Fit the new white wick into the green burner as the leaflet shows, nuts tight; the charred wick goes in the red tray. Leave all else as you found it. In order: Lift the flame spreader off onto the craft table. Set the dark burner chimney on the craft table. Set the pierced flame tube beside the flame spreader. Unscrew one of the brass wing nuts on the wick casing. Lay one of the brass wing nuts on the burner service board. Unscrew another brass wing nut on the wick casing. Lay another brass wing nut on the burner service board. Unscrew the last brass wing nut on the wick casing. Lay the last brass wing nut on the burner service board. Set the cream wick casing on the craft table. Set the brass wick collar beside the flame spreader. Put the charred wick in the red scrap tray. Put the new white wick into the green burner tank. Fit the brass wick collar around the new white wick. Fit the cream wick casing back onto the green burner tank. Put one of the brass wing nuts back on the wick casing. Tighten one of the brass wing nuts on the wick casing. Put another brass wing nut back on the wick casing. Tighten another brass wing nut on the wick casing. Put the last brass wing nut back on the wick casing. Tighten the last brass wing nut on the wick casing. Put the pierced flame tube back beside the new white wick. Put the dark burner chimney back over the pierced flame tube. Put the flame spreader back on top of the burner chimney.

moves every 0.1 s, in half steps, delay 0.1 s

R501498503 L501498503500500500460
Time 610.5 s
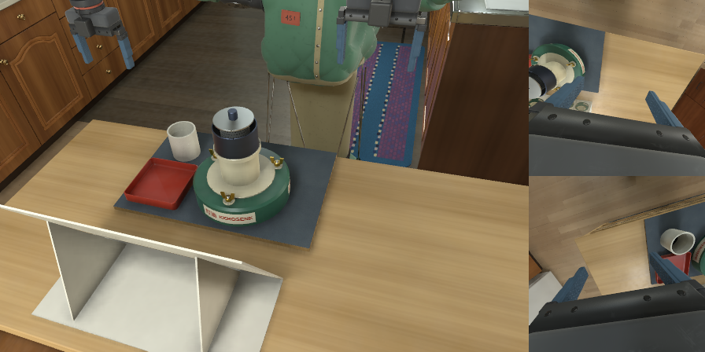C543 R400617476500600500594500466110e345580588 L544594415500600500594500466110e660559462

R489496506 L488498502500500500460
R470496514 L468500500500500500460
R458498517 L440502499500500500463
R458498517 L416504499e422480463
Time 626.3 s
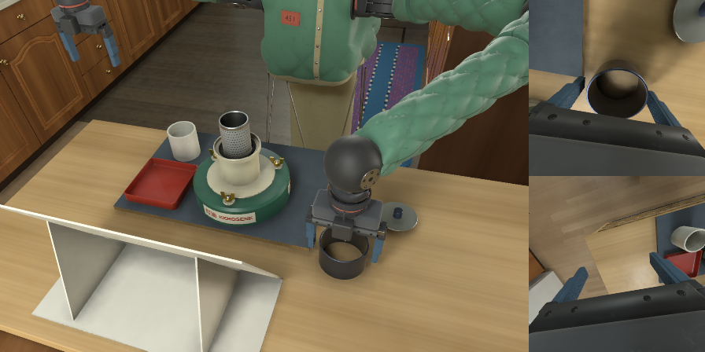C543 R391617479500600500594500466110e344584595 L528663366500600500594500466107e631585437

L502462501
L502436501
L501410503
L497396507e484462506
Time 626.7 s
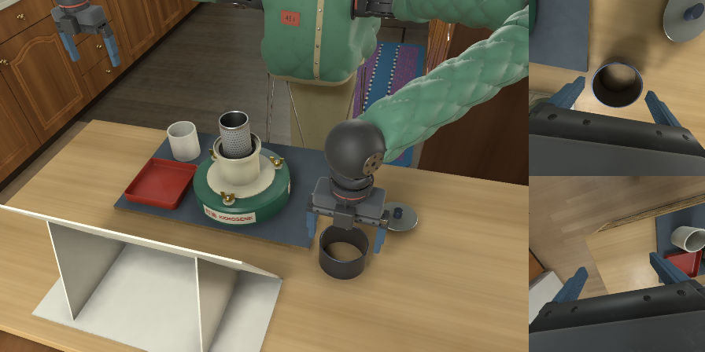C543 R391617479500600500594500466110e344584595 L528653365500600500594500466107e631582438

L490396513e478458506
L483398521e474462504
L473404528e471466503
L462408538500500500476e466464503
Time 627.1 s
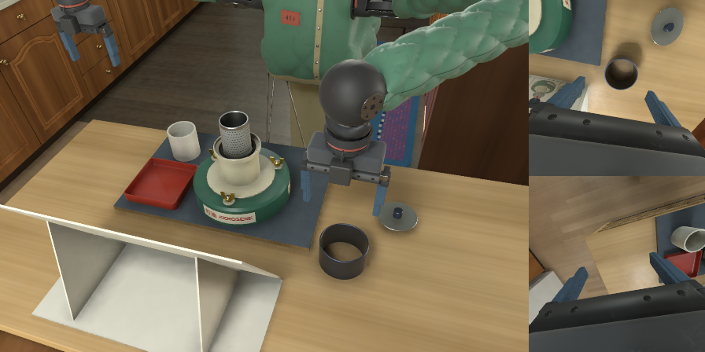C543 R391617479500600500594500466110e344583595 L523628370500600500594500466107e629570442

L452420547e461468501
L445436555e457472499
L434446565e451474497
L432464569e450480496
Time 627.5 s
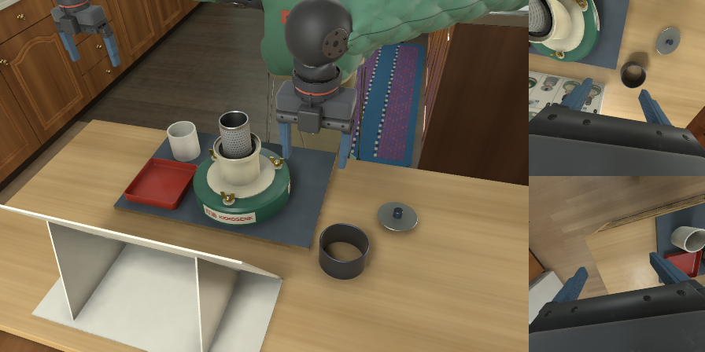C543 R391617479500600500594500466110e344583595 L511614382500600500594500466083e622562443

L429476570e446482495
L429488570e445488492
L426494573e441492491
L426500573e438492492
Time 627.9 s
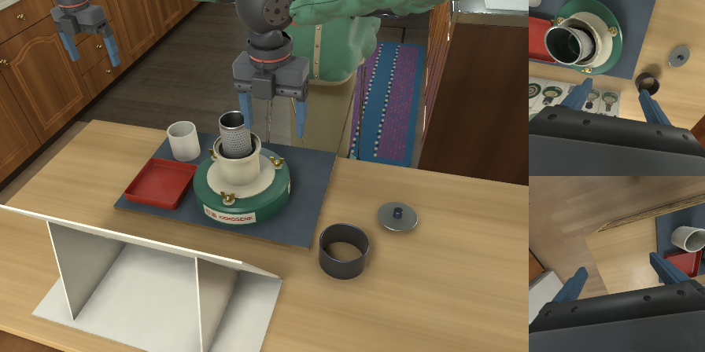C543 R391617479500600500594500466110e344583594 L496611395500600500594499466083e616558443

L427502571e438492493
L440502561e444496494
L457500545e455500494
L475498529e467502495
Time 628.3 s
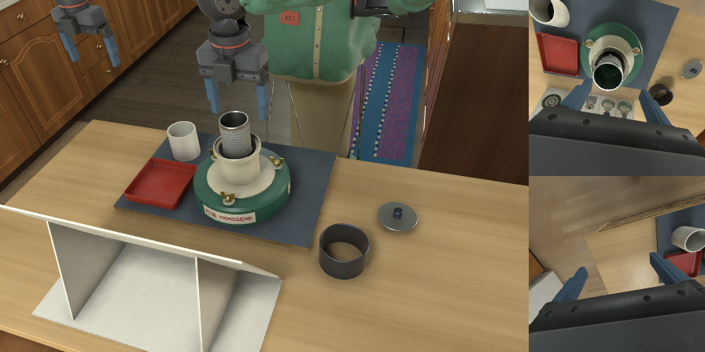C543 R391617479500600500594500466110e344583594 L480612410501600500594499466083e603554443

L492496514
L500496504
hold
hold
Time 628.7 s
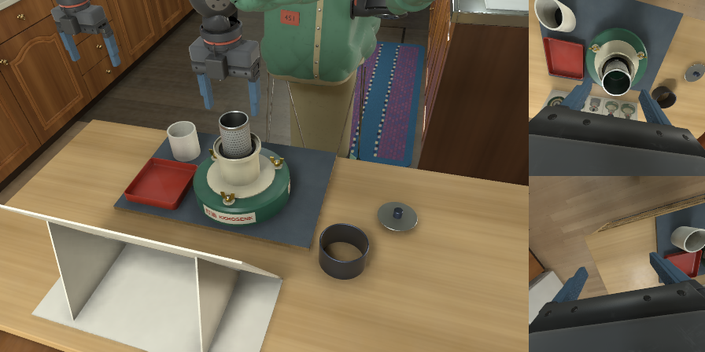C543 R391617479500600500594500466110e344583594 L479612412500600500594500466083e602553443

L502512501
L502526501
L504540500
L504548500
